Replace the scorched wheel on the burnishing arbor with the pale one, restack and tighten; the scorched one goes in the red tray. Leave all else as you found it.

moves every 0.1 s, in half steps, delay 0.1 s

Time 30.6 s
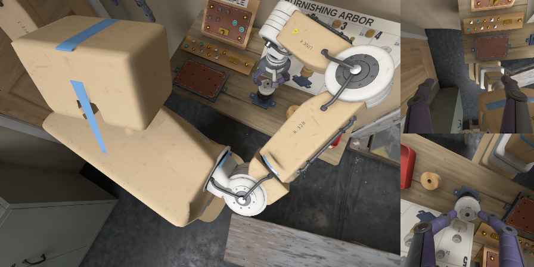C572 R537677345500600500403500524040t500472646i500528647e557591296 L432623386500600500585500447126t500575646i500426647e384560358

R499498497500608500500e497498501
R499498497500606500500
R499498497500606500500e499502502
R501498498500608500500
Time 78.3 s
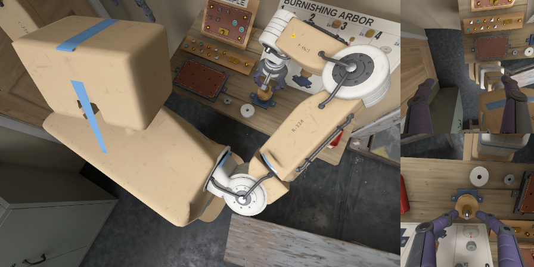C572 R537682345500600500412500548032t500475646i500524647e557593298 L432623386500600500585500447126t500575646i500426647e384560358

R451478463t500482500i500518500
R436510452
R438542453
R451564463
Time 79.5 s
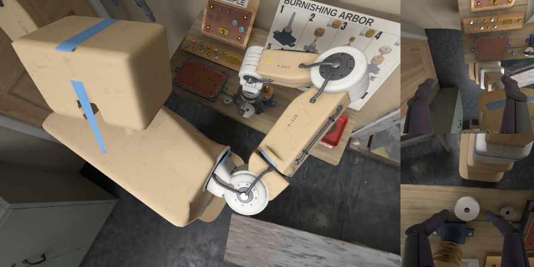C572 R520703333500600500412500548067t500457646i500541647e556603305 L432623386500600500584500447126t500575646i500426647e384560358

R501498498
hold
R501502498
R499512497
R499520497
R499520497
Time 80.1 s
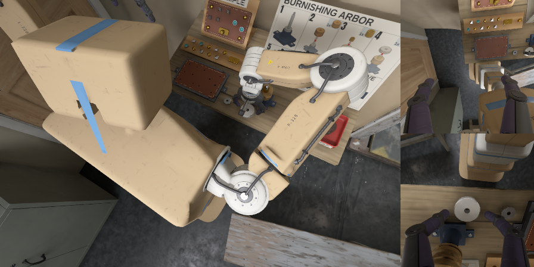C572 R521704333500600500412500548067t500457646i500541647e556604305 L432623386500600500585500447126t500575646i500426647e384560358

R500516496t500505500i500495500
R501510498
Rt500505500i500495500
Rt500505500i500495500
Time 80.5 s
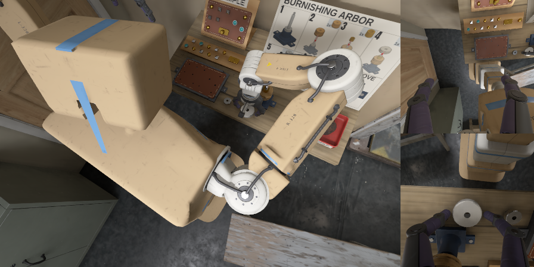C572 R521708333500600500412500548061t500461646i500539647e556607306 L432623386500600500585500447126t500575646i500426647e384560358

Rt500505500i500495500
Rt500505500i500495500
R499498497t500502500
Rt500506499i500489498
Rt500510498i500483496
R499492497t500511498i500483496
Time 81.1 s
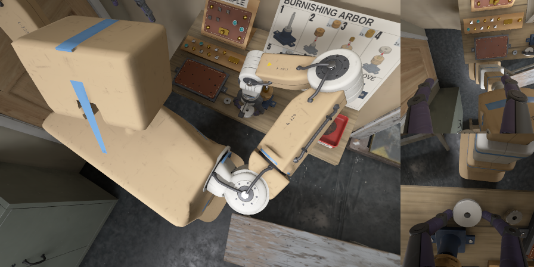C572 R521708333500600500412500548054t500465646i500535647e556607306 L432623386500600500585500447126t500575646i500426647e384560358

R499480497t500513497i500483496
R499462497t500513498
R501444498
R501426498t500511498i500483497
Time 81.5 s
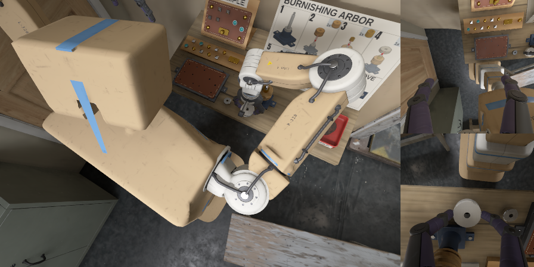C572 R520704333500600500412500548049t500467646i500533646e556604305 L432623386500600500585500447126t500575646i500426647e384560358

R501410498e496438470
R505402502e492434464
R514398508
R531412520
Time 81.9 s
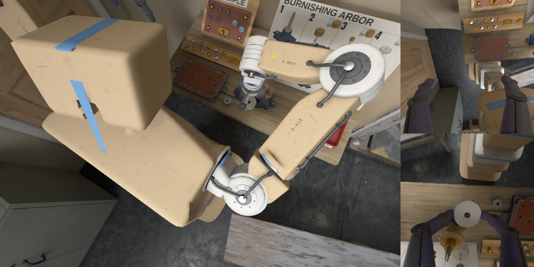C572 R521686333500600500412500548048t500467646i500532646e556592298 L432623386500600500584500447126t500575646i500426647e384560358

R552434536
R560466542
R558490541
R544506530
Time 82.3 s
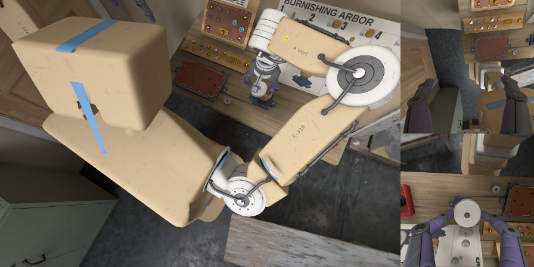C572 R530673340499600500412499548048t500467646i500532646e555586293 L432623386500600500585500447126t500575646i500426647e384560358

R526514516
R511512505
hold
hold
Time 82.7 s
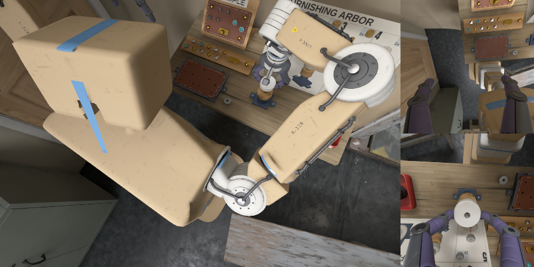C572 R537675345499600499412500548048t500467646i500532646e555588295 L432623386500600500584500447126t500575646i500426647e384560358

hold
R498504499
R500510500
R501514498
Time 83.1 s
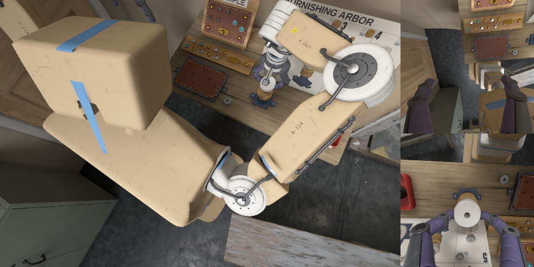C572 R537676345500600500412500548048t500467646i500532646e555589296 L432623386500600500585500447126t500575646i500426647e384560358

R499516497
R499518497
R499518497
R499514497e499504506
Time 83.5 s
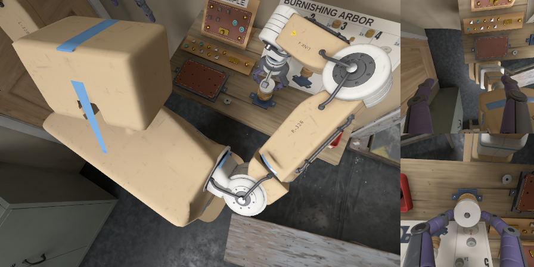C572 R537680345500600500412500548048t500467646i500532646e556591297 L432623386500600500585500447126t500575646i500426647e384560358

R499512497
R499506497
hold
hold
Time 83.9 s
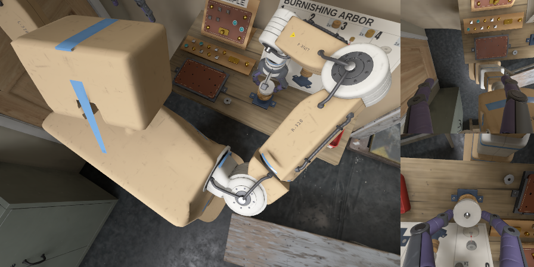C572 R537682345500600500412500548050t500466646i500533647e556592298 L432623386500600500584500447126t500575646i500426647e384560358

Rt500509498i500487497
Rt500503499i500495499
Rt500499500i500501500
Rt500498500i500502500
Rt500496500i500504500
Rt500492500i500508500
hold
Rt500497500i500504500
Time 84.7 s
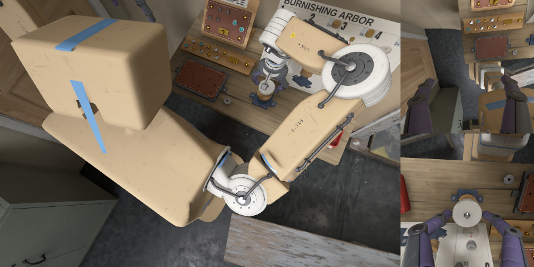C572 R537683345500600500412500548061t500460646i500538647e556592297 L432623386500600500585500447126t500575646i500426647e384560358

R499496497
R499486497
R497474497
R486464498
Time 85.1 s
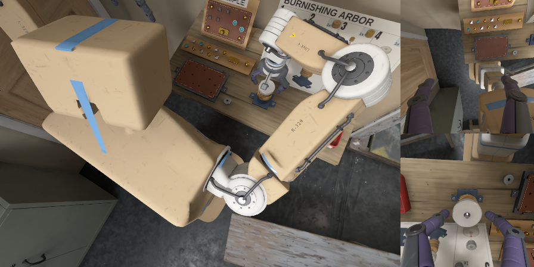C572 R537682345500600500412500548069t500457646i500542647e556591297 L432623386500600500585500447126t500575646i500426647e384560358

R467460496t500506500i500494500
R435472498t500512500i500488500
R411490498t500512500i500488500
R400506498t500502500i500496500
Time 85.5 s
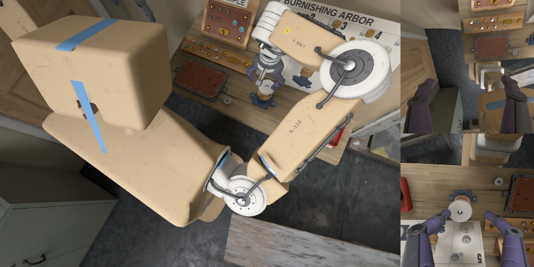C572 R530675345500600500412500548059t500462646i500538647e553587298 L432623386500600500585500447126t500575646i500426647e384560358

R401516496t500506499i500490498e452506540
R408536497t500502500i500496499
R420554498t500507499i500490498
R443574497t500501500i500498500
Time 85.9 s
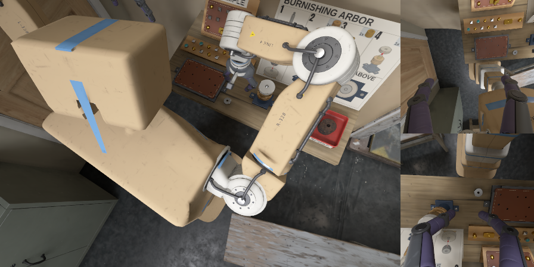C572 R510679345500600500412501548041t500470645i500528646e543589306 L432623386500600500585500447126t500575646i500426647e384560358

R462584496t500499501i500502501
R482578496t500498501
R495564498
R500544496
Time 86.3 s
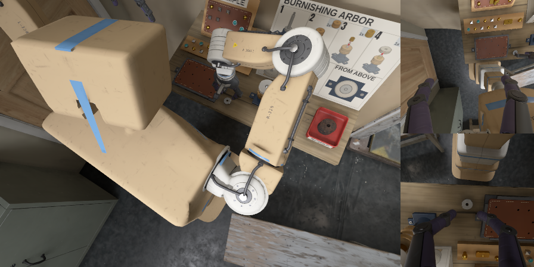C572 R501696345500600499412500548040t500471646i500527646e538600315 L432623386500600500585500447126t500575646i500426647e384560358

R502528496
hold
R501502498
hold
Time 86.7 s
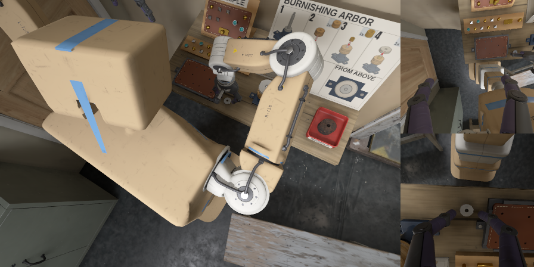C572 R500703345500600499412500548041t500470646i500528647e538605317 L432623386500600500584500447126t500575646i500426647e384560358

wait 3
R502498496
hold
R502498496
hold
hold
R502506496
R502516496e496508505
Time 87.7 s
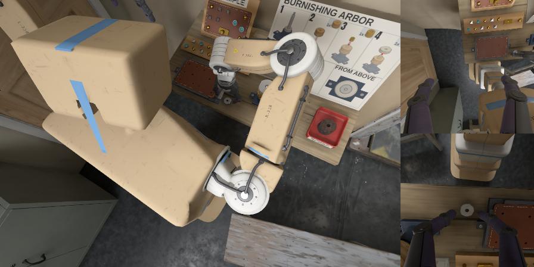C572 R501703345500600500412500548041t500470646i500528647e538605317 L432623386500600500585500447126t500575646i500426647e384560358

R501520498
R499518497t500505500i500495500
R500512496
R501506498t500505500i500495500
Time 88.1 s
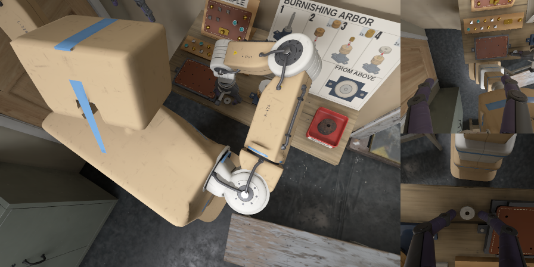C572 R501707345500600500412500548040t500471646i500528647e538607318 L432623386500600500585500447126t500575646i500426647e384560358

Rt500505500i500495500
Rt500505500i500495500
Rt500505500i500495500
Rt500504499i500495499
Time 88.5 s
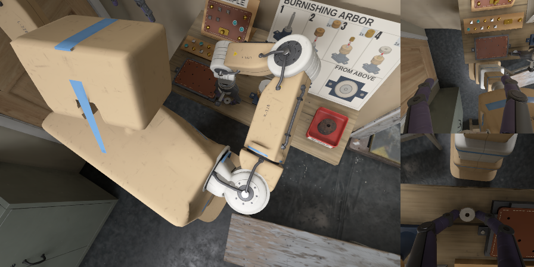C572 R501708345500600500412500548028t500478647i500522647e538608318 L432623386500600500585500447126t500575646i500426647e384560358

Rt500510496i500486495
Rt500515493i500477490
Rt500516493i500476489
R500492496t500517494i500475490
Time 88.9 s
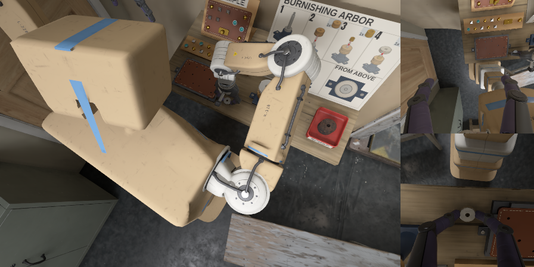C572 R501708345500600500412500548025t500479646i500521646e538608318 L432623386500600500585500447126t500575646i500426647e384560358

R500486496
R501478498
R501470498
R501460498500494500500
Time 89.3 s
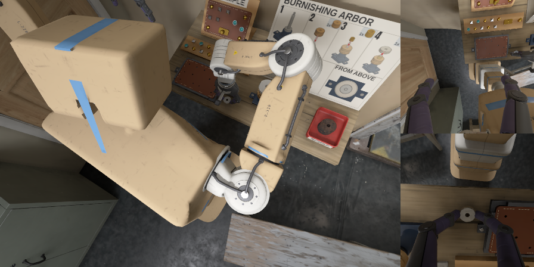C572 R501705345500600500412500548025t500479646i500521646e538607317 L432623386500600500585500447126t500575646i500426647e384560358

R502454496500484500500
R502446496500466500500
R501438498500450500500
R503436497500436500500e493448477
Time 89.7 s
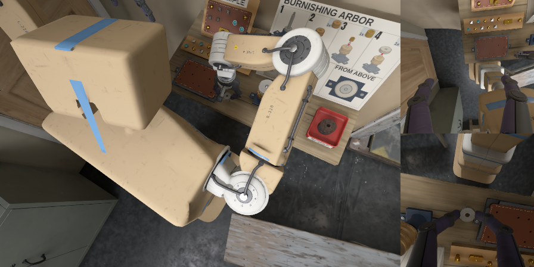C572 R501695345500600500405500532025t500479646i500521646e538600315 L432623386500600500585500447126t500575646i500426647e384560358

R510434498500426500500e492444473
R517434496500418500500e497446468
R525438498500412500500e499452467
R536446498500406500500e505458465
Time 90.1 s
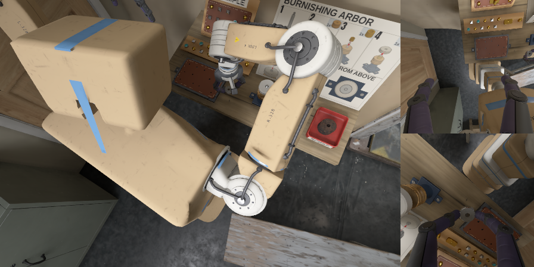C572 R503682345500600500403500476025t500479646i500521646e537588309 L432623386500600500584500447126t500575646i500426647e384560358

R545452498500402500500e507462464
R554466497498400499500
R560476498500396500500
R563486497500398500500
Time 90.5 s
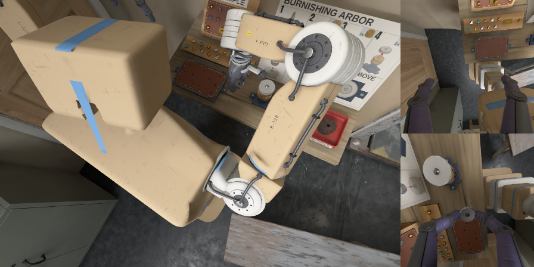C572 R513673345500600499443499418025t500479646i500521646e539580301 L432623386500600500585500447126t500575646i500426647e384560358

R565494496501400498500
R563498497501406498500
R558500497501412498500e525508489
R551502498501418498500e531518494
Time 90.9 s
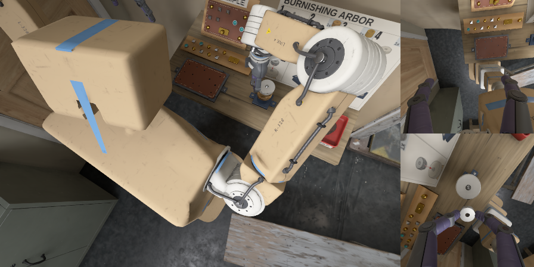C572 R527672345500600500510500401025t500479646i500521646e543577296 L432623386500600500585500447126t500575646i500426647e384560358

R545504498500426500500e529520498
R536504498500436500500e522516499
R525506498500446500500e521518503
R515508496501468498500
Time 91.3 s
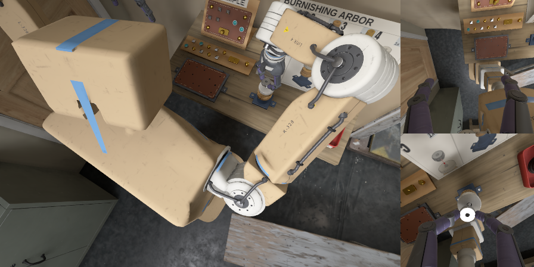C572 R536674345500600500558500418025t500479646i500521646e549581294 L432623386500600500585500447126t500575646i500426647e384560358

R508506497501488498500
hold
hold
hold
hold
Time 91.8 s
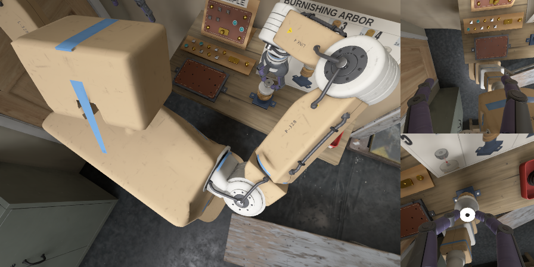C572 R537675345500600500565500424025t500479646i500521646e551582294 L432623386500600500585500447126t500575646i500426647e384560358

R499498497
R498498499
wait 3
R497500497
R497502497
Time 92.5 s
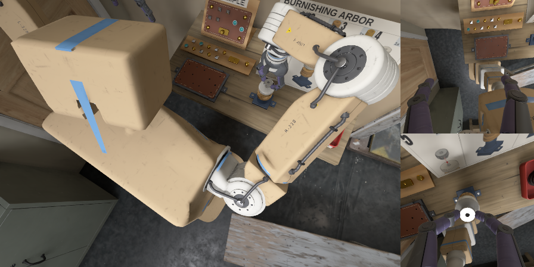C572 R537675345500600500565499424025t500479646i500521646e551582295 L432623386500600500585500447126t500575646i500426647e384560358

R497504497
R499504497
R499504497
R499504497
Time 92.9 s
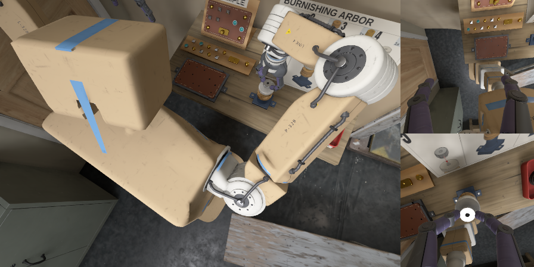C572 R537677345500600500565500424025t500479646i500521646e551583295 L432623386500600500585500447126t500575646i500426647e384560358

R499502497500506500500
R499498497500514500500
R499498497500526500500
R499498497500538500500
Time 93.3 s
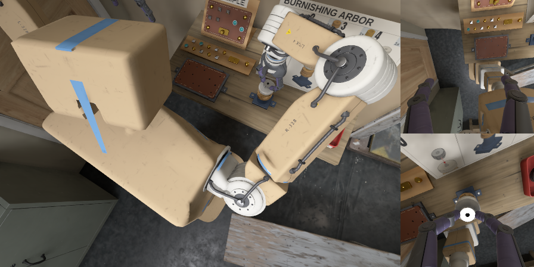C572 R537677345501600500560499420025t500479646i500521646e551584295 L432623386500600500585500447126t500575646i500426647e384560358

R499498497502556501500
R499498497502574501500
R499498497500590500500
R499498497500602500500
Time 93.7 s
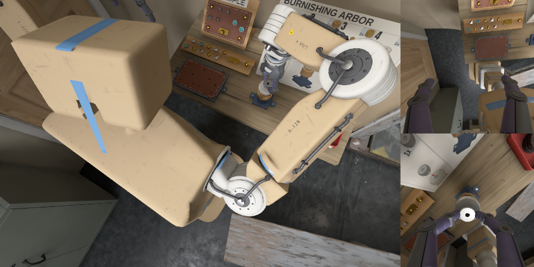C572 R537677345500600500518500402025t500479646i500521646e553586295 L432623386500600500585500447126t500575646i500426647e384560358

R499498497500606500500
R500498496500610500500e507514505
R500498496500608500500
R497498497500608500500
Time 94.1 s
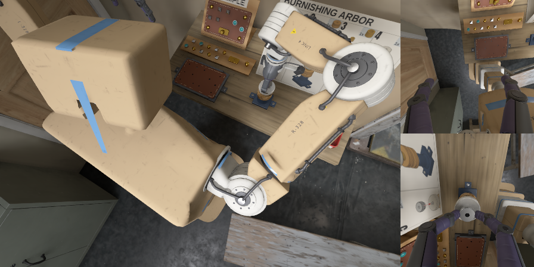C572 R537677345500600500444500417025t500479646i500521646e556589296 L432623386500600500584500447126t500575646i500426647e384560358

R499498497499606502500e504514506
R500498496499608502500e498502504
R499498497500608500500
R497498497500608500500e497498503
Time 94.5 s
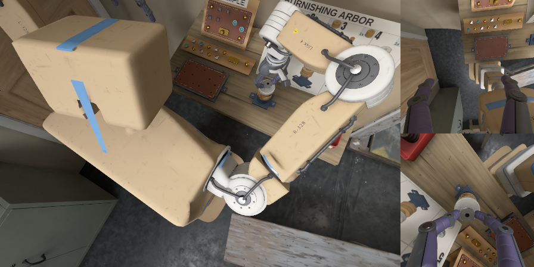C572 R537677345500600500402500481025t500479646i500520646e557591296 L432623386500600500585500447126t500575646i500426647e384560358

R497498497500608500500
R497498497500608500500e498504504
R499498497500606500500e497500501
R499498497500608500500
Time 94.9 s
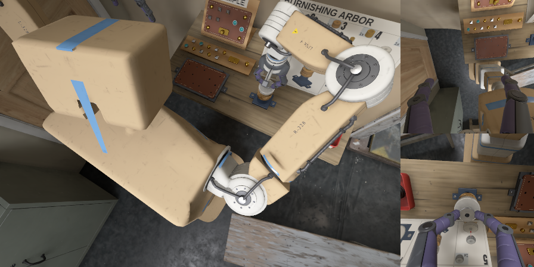C572 R537677345500600500417500556025t500479646i500521646e557591296 L432623386500600500584500447126t500575646i500426647e384560358

R497498497500606500500e499500502
R499498497502606501500e500498500
R499498497500610500500
R497498497500604500500e501506503
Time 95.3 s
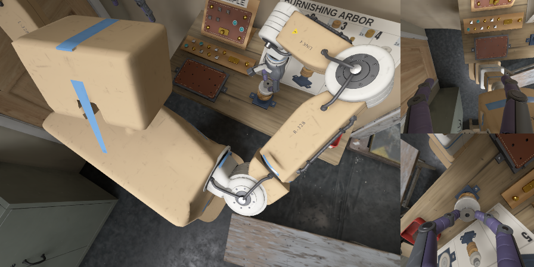C572 R537677345500600500482500598025t500479646i500521646e557591296 L432623386500600500585500447126t500575646i500426647e384560358

R499498497500578500500e496496500
R499496497502554501500
R499496497502528501500
hold
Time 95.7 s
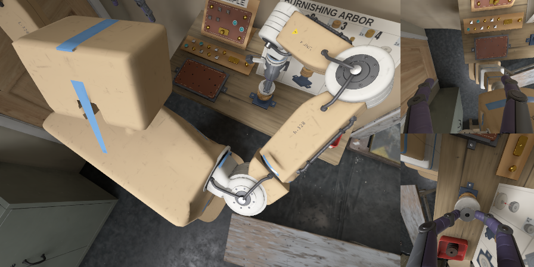C572 R537677345500600500533500594025t500479646i500521646e557591296 L432623386500600500585500447126t500575646i500426647e384560358

hold
R499498497500496500500t500513495i500481493
R499498497500492500500t500504498i500493498
R499498497500484500500t500499500i500501500
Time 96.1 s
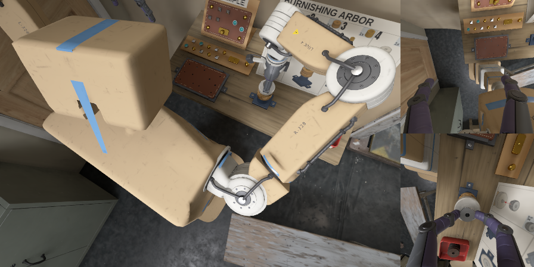C572 R537677345500600500533500595025t500479646i500521646e557591296 L432623386500600500585500447126t500575646i500426647e384560358

R499498497500470500500t500497500i500503500
R499498497500438500500t500495500i500505500e490488502
R499498497500406500500t500493500i500506500
R499498497500390500500t500495500
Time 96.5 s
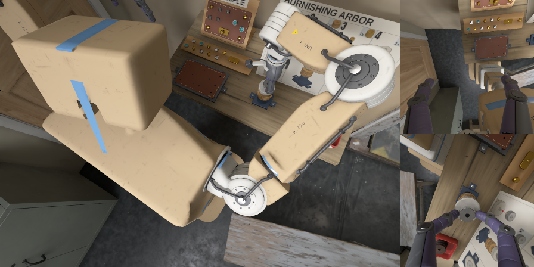C572 R537677345500600500499500600033t500475646i500525647e556590296 L432623386500600500585500447126t500575646i500426647e384560358

R499498497500388500500i500502500
R499496497500386500500e485484500
R499496497500388500500
R499498497500386500500
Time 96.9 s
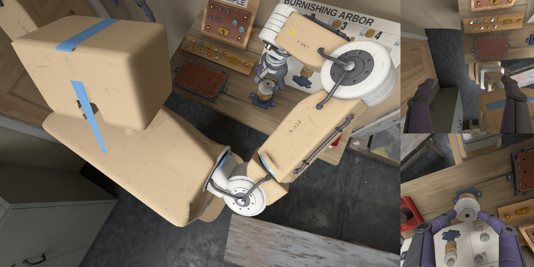C572 R537677345500600500426500568040t500471646i500528647e554587296 L432623386500600500584500447126t500575646i500426647e384560358

R499498497502386501500e485484500
R501498498502388501500e491492500
R499496497500386500500
R499498497500390500500e500504504
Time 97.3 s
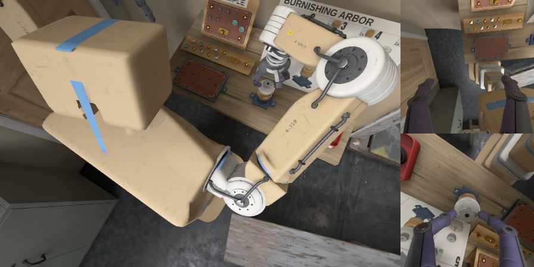C572 R537678345499600500400499490040t500471646i500528647e552584295 L432623386500600500585500447126t500575646i500426647e384560358

R499498497501388498500
R501498498500386500500e503506503
R499496497500388500500
R499498497500390500500e499502502
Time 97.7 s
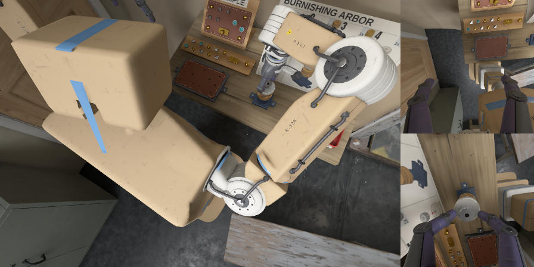C572 R537677345500600499439499421040t500471646i500528647e551584295 L432623386500600500584500447126t500575646i500426647e384560358

R499498497502386501500
R499498497500386500500e502502501
R499496497500386500500
R499498497500388500500e501504503
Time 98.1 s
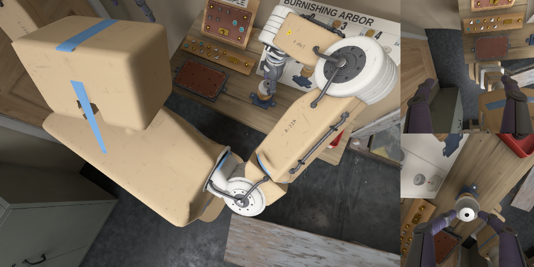C572 R537677345500600499518499402040t500471646i500528647e551584295 L432623386500600500585500447126t500575646i500426647e384560358

R499498497502388501500
R501498498502386501500e500500500
R501496498500388500500e501502503
R499498497501388498500
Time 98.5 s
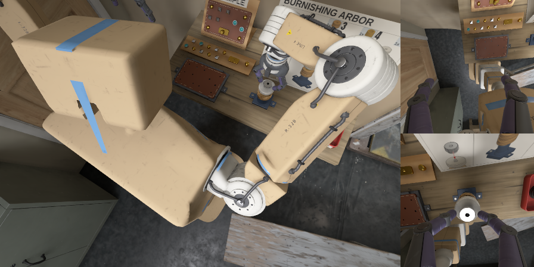C572 R537677345500600500585500447040t500471646i500528647e551583295 L432623386500600500585500447126t500575646i500426647e384560358

R499498497500388500500e501504503
R499498497500388500500
R499498497500392500500t500505500i500495500
R499498497500420500500
